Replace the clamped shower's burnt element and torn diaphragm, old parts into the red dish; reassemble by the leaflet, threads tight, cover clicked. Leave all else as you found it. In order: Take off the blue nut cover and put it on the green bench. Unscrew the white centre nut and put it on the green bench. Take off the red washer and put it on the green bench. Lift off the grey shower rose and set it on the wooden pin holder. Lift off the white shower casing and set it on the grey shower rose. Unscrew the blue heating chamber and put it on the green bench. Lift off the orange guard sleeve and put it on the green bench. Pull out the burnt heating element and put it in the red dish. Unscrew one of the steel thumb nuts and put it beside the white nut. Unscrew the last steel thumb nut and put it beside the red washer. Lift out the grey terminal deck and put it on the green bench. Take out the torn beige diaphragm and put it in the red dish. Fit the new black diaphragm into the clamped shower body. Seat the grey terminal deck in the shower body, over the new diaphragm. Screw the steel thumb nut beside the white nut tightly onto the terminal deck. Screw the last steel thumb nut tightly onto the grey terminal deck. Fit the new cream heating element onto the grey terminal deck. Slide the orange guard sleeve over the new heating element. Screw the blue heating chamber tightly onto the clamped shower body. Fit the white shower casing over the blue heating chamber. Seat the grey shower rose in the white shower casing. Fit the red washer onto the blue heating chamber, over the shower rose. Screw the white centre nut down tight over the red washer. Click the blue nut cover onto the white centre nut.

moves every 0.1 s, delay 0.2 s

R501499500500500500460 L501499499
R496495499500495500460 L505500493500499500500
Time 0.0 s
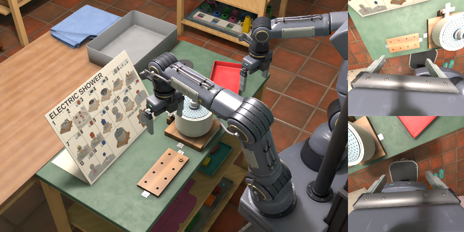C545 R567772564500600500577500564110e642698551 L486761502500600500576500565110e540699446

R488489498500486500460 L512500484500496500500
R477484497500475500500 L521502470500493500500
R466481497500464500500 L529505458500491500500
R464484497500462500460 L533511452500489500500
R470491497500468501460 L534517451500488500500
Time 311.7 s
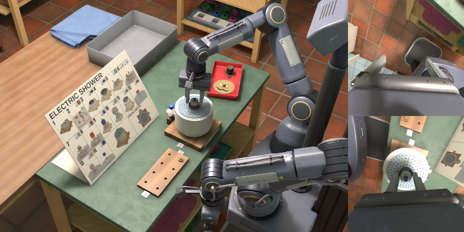C545 R512782550500600500400500500039e578719591 L518795431500600500515500599110e592710422

R501500500500437500500
R501500500500438500500
R501500500500438500500e491519511
R501500500501438500500
R501500500500438500500
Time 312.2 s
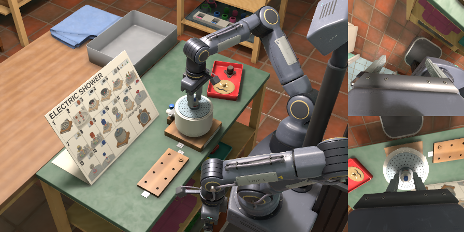C545 R512782550500600500448500415039e575726596 L518795431500600500515500599110e591710422

R501499499500436500500e490520509
R501499500500442500461
R501500500500462500500
R501500500
R501500500500498500500
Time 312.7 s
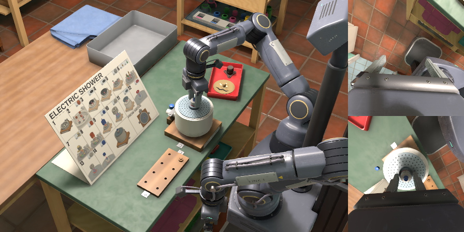C545 R512783550500600500552500415039e569737601 L518795431500600500515500599110e591710422

hold
hold
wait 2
R501499500500525501500e503494498
R501499500500550501500
R500499500500561500500
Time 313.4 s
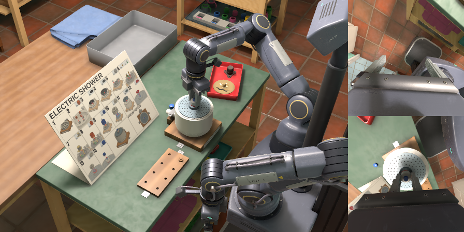C545 R512783550500600500553500416027e569737601 L518795431500600500515500599110e591710422

R501499500500562500500e510481491
R501499500500562501500
R501499499500562500500
R501499499500563500500e508483489
R501499499500562500500
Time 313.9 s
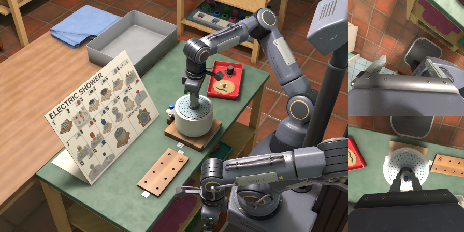C545 R512783550500600500457500410027e574728597 L518795431500600500515500599110e591710423

R500499499500562500500
R501499499500563500500e507484488
R501499499500563500500
R500499499500562500500
R500499499500562500500
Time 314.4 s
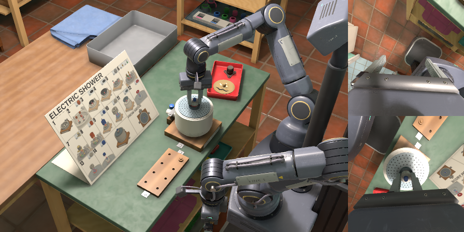C545 R512783550500600500401500511027e579718590 L518795431500600500515500599110e591710423

R500499499500563500500e505489487
R500499499500563500500
R500499499500562500500
R500499499500563500500
R500499499500562500500e504492488
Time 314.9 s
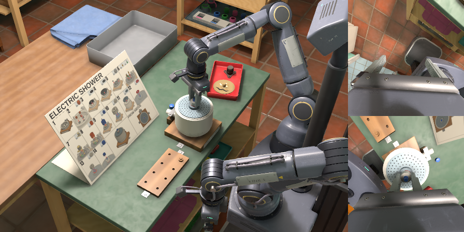C545 R512783550500600500466500594027e582711582 L518795431500600500515500599110e591710423

R500499499500563500500
R500499500500563500500
R500499500500562500500
R500499500500563500500
R500499500500563500500e502494490
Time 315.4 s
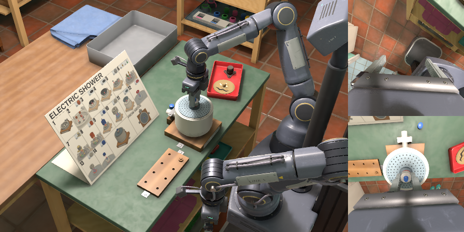C545 R512783550500600500562500579027e583708577 L518795431500600500515500599110e592710422

R500499500500563500500
R500499500500563500500
R500499500500563500500
R501499500500562501500
R501499500500560501500
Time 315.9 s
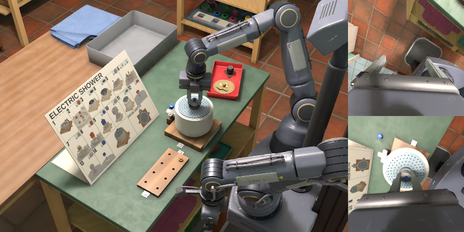C545 R512783550500600500594500467027e585704569 L518795431500600500515500599110e591710422

R500499500500549500500e501497493
R501499500500535500500
R501500500500524500500e501497492
R501500499500517500500e502494482
R501500500500510500500
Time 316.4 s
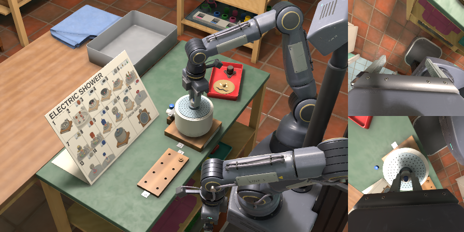C545 R512783550500600500542500409027e585702565 L518795431500600500515500599110e591710423

hold
hold
R501500500500501500513
hold
hold
hold
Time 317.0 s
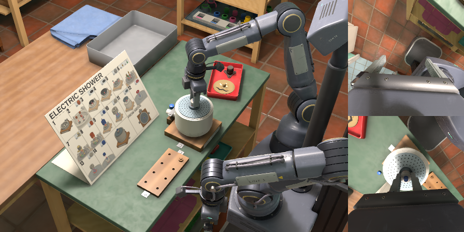C545 R512783550500600500527500404027e586701561 L518795431500600500515500599110e591710422

R500499500
hold
R501498500
R501489500
R501479500
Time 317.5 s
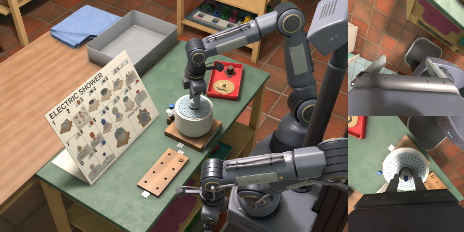C545 R512783550500600500527500404040e585701561 L518795431500600500515500599110e591710422

R501472500500499500500
R500472502500498500495
R493480512500494500500
R486492523500488500500
R478509536500479500500
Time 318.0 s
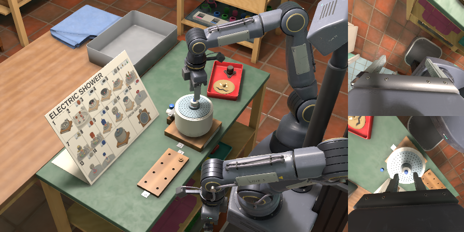C545 R511771552500600500530500405040e587700561 L518795431500600500515500599110e591710422

R473522543500471500500
R473532545501466500500
R475538542501464500500
R477544537500463500500
R481548532500465500500
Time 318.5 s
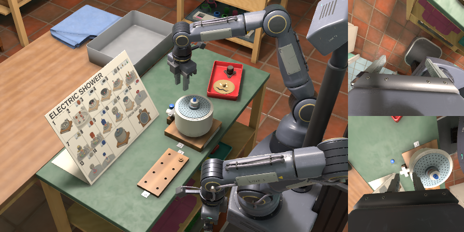C545 R498783573501600500573500432035e574708569 L518795431500600500515500599110e591710422

R487549523500471501500
R492547514500477501500
R497538506500487501500
R500527502500495501500
R501514500
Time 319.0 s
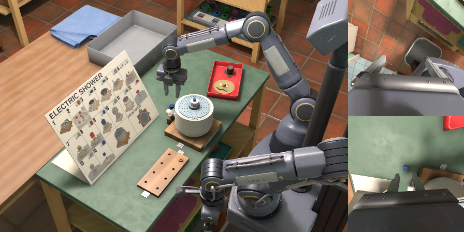C545 R491805583501600500596499471035e565718577 L518795431500600500515500599110e591710422

hold
hold
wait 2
R501506500
R501513499
R501517500
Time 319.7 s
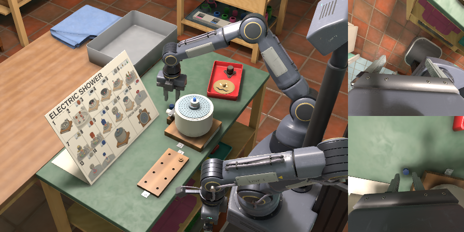C545 R491811583500600500596500473035e563721578 L518795431500600500515500599110e591710422

R501516500
R501513500
R501509499
hold
R501501500
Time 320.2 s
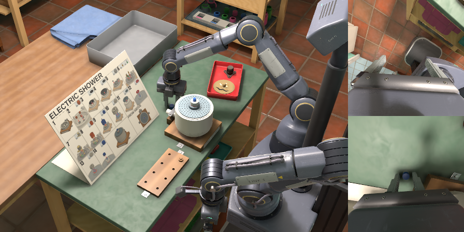C545 R491819583500600500596500473035e560723579 L518795431500600500515500599110e591710422

hold
R500499500500500500465
hold
hold
hold
hold
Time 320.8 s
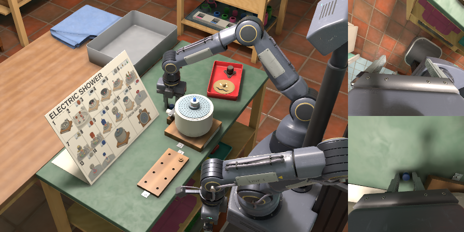C545 R491820583500600500596500473035e560724579 L518795431500600500515500599110e591710422

hold
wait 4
R501488500500496500500
R502474499500491500500
R503457497500482500500e516487502
R505447494500474500500e519486502
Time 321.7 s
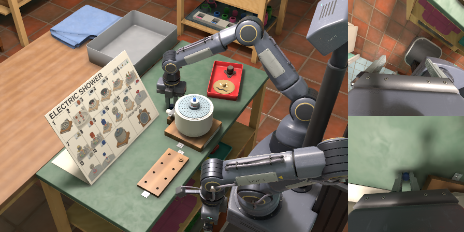C545 R491817583500600500597500476019e561722578 L518795431500600500515500599110e591710422

R507441490500466500500
R510440485500461500500
R515442478500457499500
R519447473500457499500
R523455466500458500500
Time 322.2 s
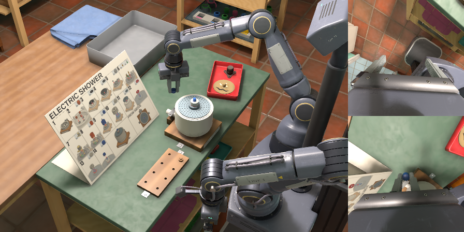C545 R494789578500600500595500531019e572714577 L518795431500600500515500599110e591710422

R527463460500460500500
R530474455500464499500
R530485456500469499500
R523499467500479500500
R515510479499488500500
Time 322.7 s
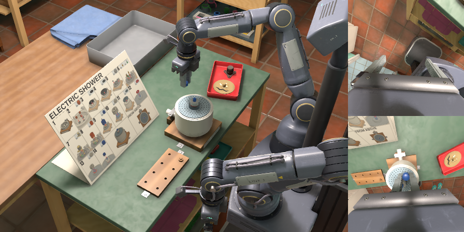C545 R505770560500600500556500583019e582707574 L518795431500600500515500599110e591710422

R507516490499495499500
R502516497
R501511500500500500500
hold
hold
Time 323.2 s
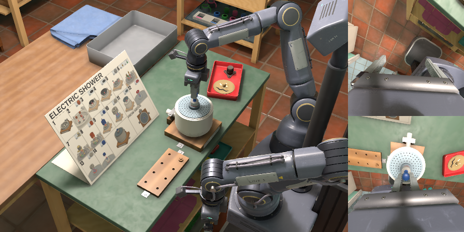C545 R512775550501600500537500593019e585705573 L518795431500600500515500599110e591710422

hold
R500500500
R500501500
R500501501e498502504
R500501501
R500502501
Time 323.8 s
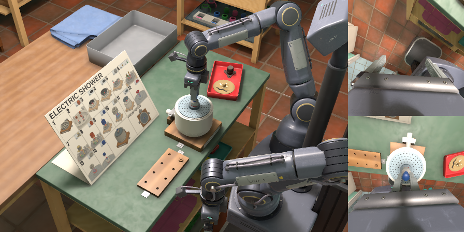C545 R512776550500600500537500593019e585705574 L518795431500600500515500599110e591710422

hold
R501501500
R501501500
R501502500
R501503500
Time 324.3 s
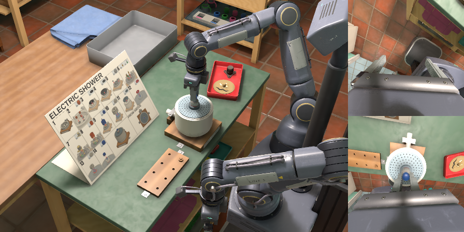C545 R512777550500600500537500593019e585706574 L518795431500600500515500599110e591710422

R501499500
hold
hold
hold
hold
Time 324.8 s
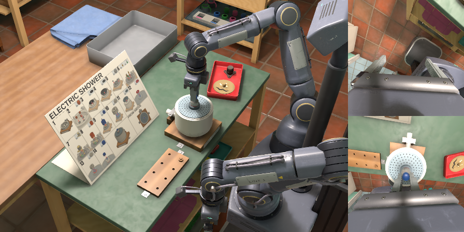C545 R512777550500600500537500593019e585706574 L518795431500600500515500599110e591710422

hold
R501501500
R501502500
R501502500
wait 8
R501500500
R501502500
R501503500
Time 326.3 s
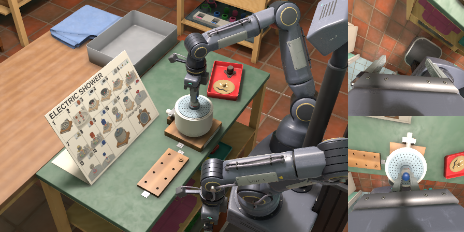C545 R512778550500600500537500593019e585706574 L518795431500600500515500599110e591710422

R501503500
hold
R500501500
hold
hold
R501500500
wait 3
R501500500500500500510
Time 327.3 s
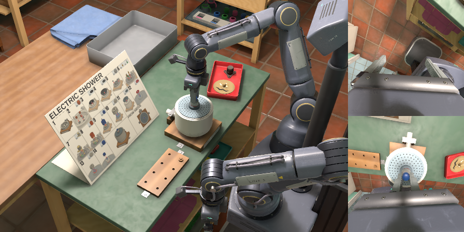C545 R512778550500600500537500593019e585706574 L518795431500600500515500599110e591710422

R501500500500500500506
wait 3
R500499500
R500499500500500500475
R501500500
R501501500
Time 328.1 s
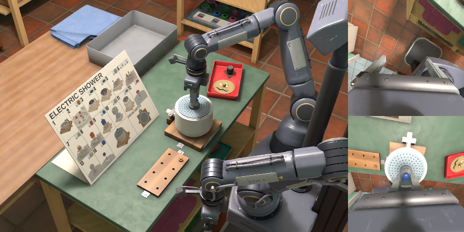C545 R512778550500600500537500593020e584706574 L518795431500600500515500599110e591710422

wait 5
R501503500
R501505500
R501507500
R501509500
R501511500
R501512501
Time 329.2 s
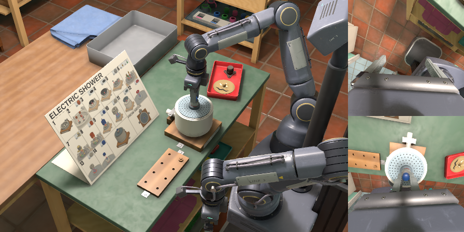C545 R512779550500600500537500593019e585706574 L519795431500600500515500599110e591710422

R501512500
hold
R501509500
R501505500
R501502500
R501499500
hold
